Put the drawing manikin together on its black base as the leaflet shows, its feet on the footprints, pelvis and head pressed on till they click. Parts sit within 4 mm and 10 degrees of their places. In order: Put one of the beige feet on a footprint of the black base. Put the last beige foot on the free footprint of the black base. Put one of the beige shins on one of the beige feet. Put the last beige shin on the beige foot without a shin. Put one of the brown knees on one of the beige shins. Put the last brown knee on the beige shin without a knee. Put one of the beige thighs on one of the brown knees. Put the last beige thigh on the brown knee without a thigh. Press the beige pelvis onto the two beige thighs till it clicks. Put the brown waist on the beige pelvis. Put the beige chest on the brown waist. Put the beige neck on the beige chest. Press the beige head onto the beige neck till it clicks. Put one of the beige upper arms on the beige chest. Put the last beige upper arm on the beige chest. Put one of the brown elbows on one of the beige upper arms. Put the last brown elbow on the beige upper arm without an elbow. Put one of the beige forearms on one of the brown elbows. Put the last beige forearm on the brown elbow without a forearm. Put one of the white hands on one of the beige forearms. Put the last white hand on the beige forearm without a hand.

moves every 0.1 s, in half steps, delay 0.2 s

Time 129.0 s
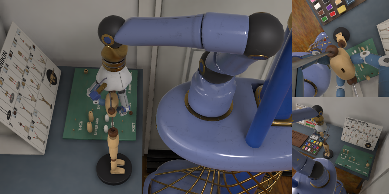C548 R486701425499600497447502585040t500472633i526514632m479513632e563620406

R500556500
R500566500m510500497
R500566500
R500552500
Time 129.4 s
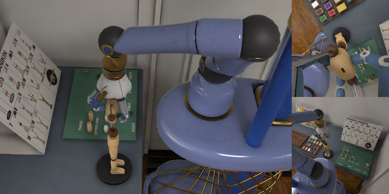C548 R486711425499600497448502585040t500472633i526514632m479513632e559621404

R500536500
R500518500
hold
hold
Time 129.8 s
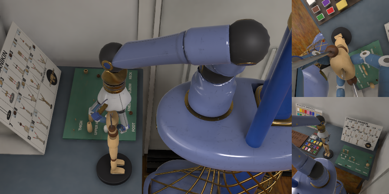C548 R486721425499600497448502585040t500472633i526514632m478513632e555622403

R500502500t500505497i488493494m507499497
Rt500502499i496497498m503500499
Rt500499500i500500501m500501500
Rt500498500i501500500m499501500
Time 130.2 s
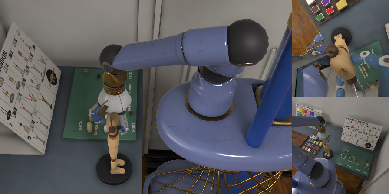C548 R486722425499600497448502585040t500472633i526515632m478513632e555622403

R498500499t500498500i501501500m498501500
Rt500497500i501501501m498502500
Rt500495502i504503505m494504503
R500494500t500497502i497499500m500500501
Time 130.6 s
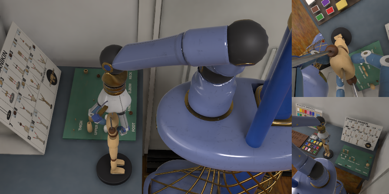C548 R486722425499600497447502585045t500469633i528516633m476514633e555622403

R502474501t500500499i496498498m500499500
R502450501t500502499i492496497m498500500
R500424500t500505497i498499498m501499497e533492509
R500404500t500509497i493496496m508495495e535492510
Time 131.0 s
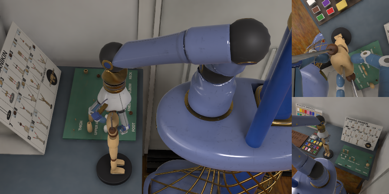C548 R486716425498600497447502585045t500468633i525515633m474515634e558621405

R499394502t500503500i497498500m505497500
R491394505m503498501
R469404514t500501501i500500501m499501501
R444418527t500506498i495497497m505497497
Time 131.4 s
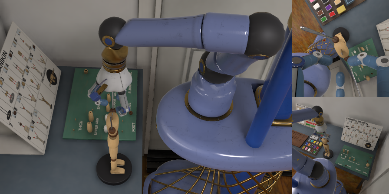C548 R485695425498600497447502585035t500473632i521512632m479512632e564619407

R423436537501500498500t500503500i501500500m500500501
R411454545503500499500t500502499i497498498m504498499
R410470553t500499502i503501502m498501502
R418490564t500499501i502501501e410508523
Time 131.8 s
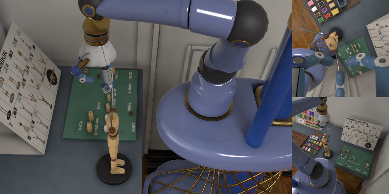C548 R471681432499600498447502585030t500476632i520511631m480511632e550616413

R446524574
R470556581
R487572582
R491576582
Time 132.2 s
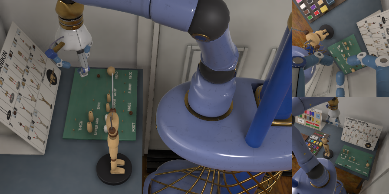C548 R458685446500600498447502585033t500476633i521512632m479512633e534617418

R493578583502500501500e450516512
R493578583e445522514
R494578581e444524521
R493578583
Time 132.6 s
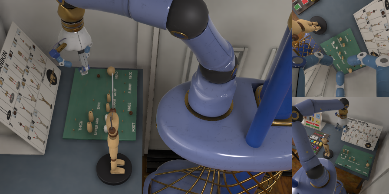C548 R456701463500600498447502585033t500475633i521512632m479512633e523621422

R493578583504500502500
R493576583
R494576581
R494576581e436542543
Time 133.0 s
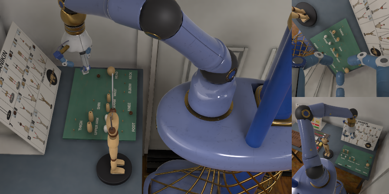C548 R454717480500600499447501585033t500475633i521512632m479512633e510627429

R493578583
R491578582
R494578581
R493578583502500501500
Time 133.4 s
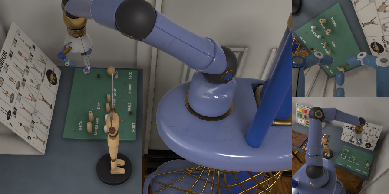C548 R452733497500600499447501585033t500475633i521512632m479512633e497636439

R493578583e454560562
R493578583e457566564
R494578581
R493578583
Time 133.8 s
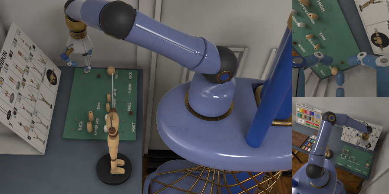C548 R450750514500600499448501585033t500475633i521512632m479512633e486649453

R493576583504500502500
R494576581
R494576576
R493574567
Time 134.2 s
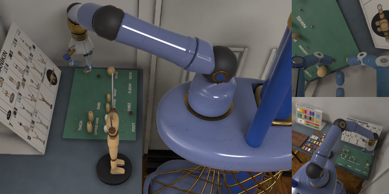C548 R448766531500600500447501585033t500475633i521512632m479512633e481663468

R495562544
R500544524e498542519
R500524509e497524505
hold
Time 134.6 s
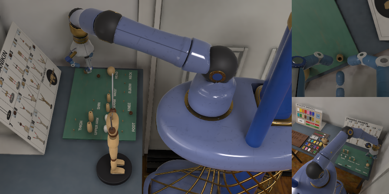C548 R447778541500600500448500585033t500475633i521512632m479512633e481675479

hold
hold
R502502501t500501500m501500500
R504514502t500506500i496498500m505498500
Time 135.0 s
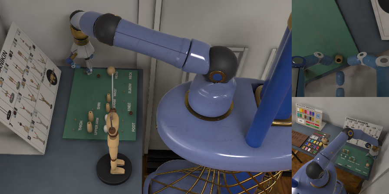C548 R447779541499600500448500585033t500475633i521512632m479512633e481676479

R506526501501500498500
R504528500i496498500m505497500
R503522499t500503500i496498500m504497500
R500514500t500503500i496498500m504497500
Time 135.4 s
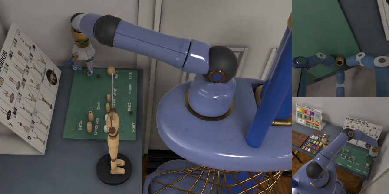C548 R448784542500600500448500585024t500481633i518510632m483510633e480679479

Rt500503500i496498500m505497500
R500500500t500504500i496498500m505497500
Rt500504500i496498500m505497500
Rt500500499i499500499m501499499
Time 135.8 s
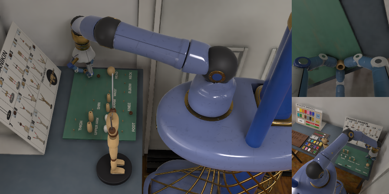C548 R448786541500600500448500585015t500484633i514508633m488507633e480680480

Rt500501498i496498497m504498496
Rt500503496i494496495m507497494
Rt500505496i493496495m508496494
Rt500504498m507497496
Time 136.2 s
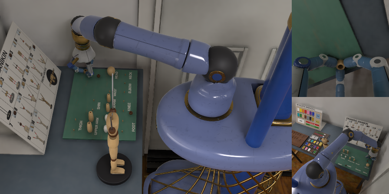C548 R448786541500600500448500585013t500485632i513508632m489506632e480680480

Rt500504498m506497496
R500496500
R500482500
R500462500
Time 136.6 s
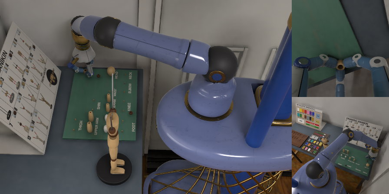C548 R448785541500600500448500585012t500485632i513507632m489506632e480680480

R500436500
R500414500
R501398498e507440481
R503394495e509440476
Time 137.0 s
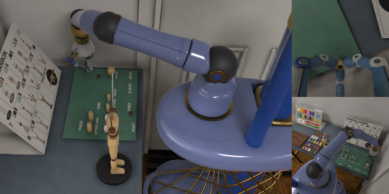C548 R448773542500600501448499585012t500485632i513507632m489506632e481671478

R505400476e510436463
R507408452498502499500e513432447
R508426425498504499500e515434430
R512444407e516440417
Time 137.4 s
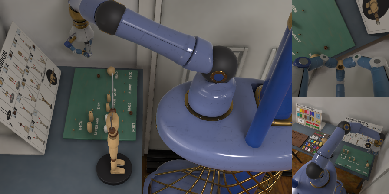C548 R449752537499600501448499585012t500485632i513507632m489506632e484657470

R514454398499504497500
R514456398501504498500
R514456398501504498500
R514456398499504497500
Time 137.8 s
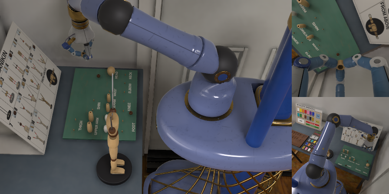C548 R451741517499600501450499587012t500485632i513507632m489506632e489644452

R514456398498504499500e544460423
R512456398498504499500e549464423
R512456398499506497500e553466428
R514456398e557468434
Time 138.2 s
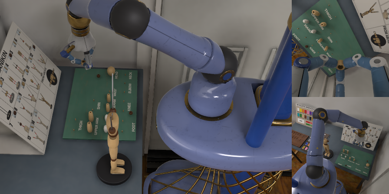C548 R455732496499600501453499588012t500485632i513507632m489506632e499634435

R514456398499504497500e562470436
R512456398498504499500e564474442
R512456398498504499500e565478444
R512456398501504498500
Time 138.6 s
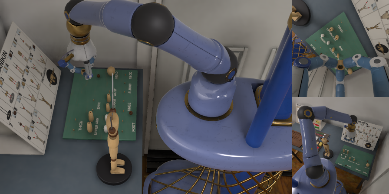C548 R458722474499600501456499590012t500485632i513507632m489506632e513628422

R514456398501504498500
R513456400500504500500
R513456400498504499500
R512456402498504499500e556498464
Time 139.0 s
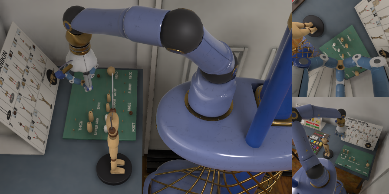C548 R461713453499600501458498591012t500485632i513507632m489506632e528624412

R513456400499504497500
R515456401499504497500
R529454412498504499500
R549454432498504499500
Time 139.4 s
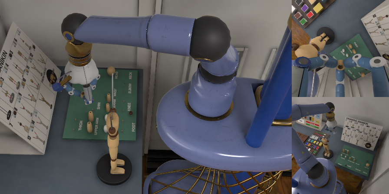C548 R464704432500600501461499592012t500485632i513507632m489506632e540623406

R575458466e586484500
R588472496
R576504511
R552536511
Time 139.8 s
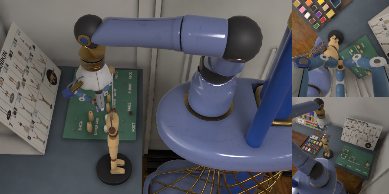C548 R478695424499600501463499593012t500485632i513507632m489506632e557620406

R524550505
R508544502
R501524503
R501508503
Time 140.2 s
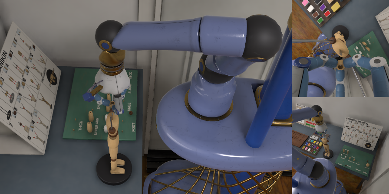C548 R485703425500600501463499593012t500485632i513507632m489506632e562620405

hold
R500500500
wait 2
R498514499
R496526498
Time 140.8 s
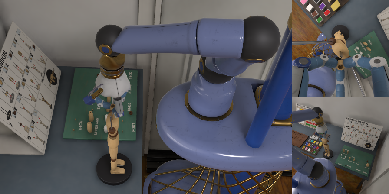C548 R485705425500600501463499593012t500485632i513507632m489506632e561621405

R496528498
R498520499499500502500
R500518500
R500518500
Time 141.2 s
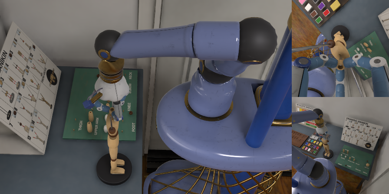C548 R485709425500600501463499593012t500485632i513507632m489506632e559621404

R500522500
R500522500i493496495m506498497
R500514500
hold
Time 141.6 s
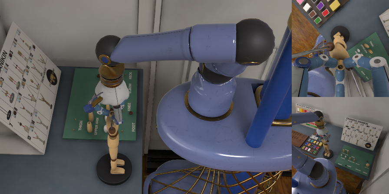C548 R485714425500600501463499593012t500485632i513507632m489506632e558622403

hold
hold
R500500500t500502499i496498498m503499498
R500502500t500499500i499500500m501500500
Ri501500500m499500500
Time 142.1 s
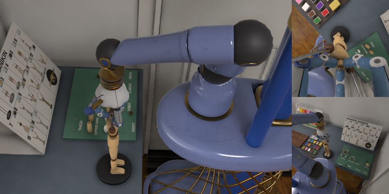C548 R485715425500600500463499593012t500485632i513507631m489506632e558622403

Rt500498500i501501500m499501500
Rt500498500i502501500m498501500
Rt500497500i502501500m498502500
Rt500492500i508504500m490506500
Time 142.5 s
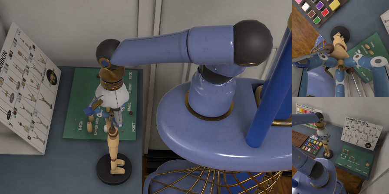C548 R485715425500600500463499593016t500483632i515508632m488507633e558622403

R499494502t500487500i512507500m486508500
R499474502t500487502i512507503m486508502
R502456510t500491502i508505502
R507452536498498499500
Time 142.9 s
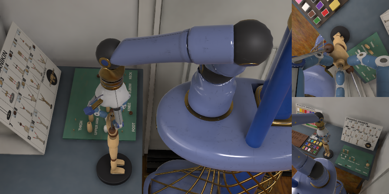C548 R484713425499600500463499593041t500471633i525514633m476514633e558621404

R511462567
R515484593501496498500
R515502606501496498500
R517510611501496498500
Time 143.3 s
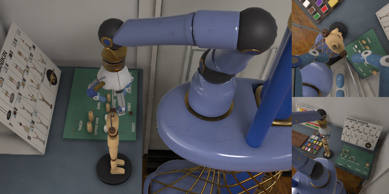C548 R486705437499600500461500592050t500467634i529516634m471516634e559617410

R516512613503496499500
R517514611503496499500
R515518610502496501500
R511526611502496501500
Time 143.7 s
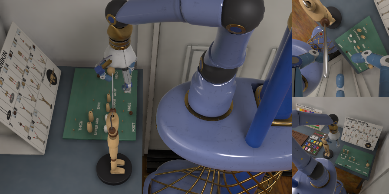C548 R489708461500600499458501591050t500467634i529516634m471516634e552611422

R505536608503494499500
R497546598e438494573
R491552591502496501500e419510546
R486562584e399526533
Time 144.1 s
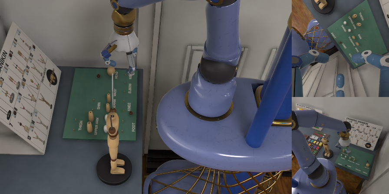C548 R490715483500600499455501589050t500467634i529516634m471516634e542607439

R480572581502496501500e391538536
R478578582e391548545
R478580580502496501500e401554553
R480580581e412558563
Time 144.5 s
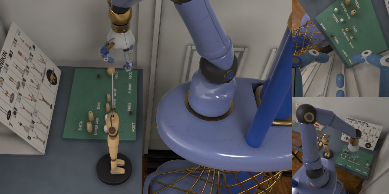C548 R486729500501600499453501588050t500467634i529516634m471516634e519615446

R478580580501496503500e424560570
R478580580501496503500e433562575
R478580580501496503500e442566574
R478580580501496503500
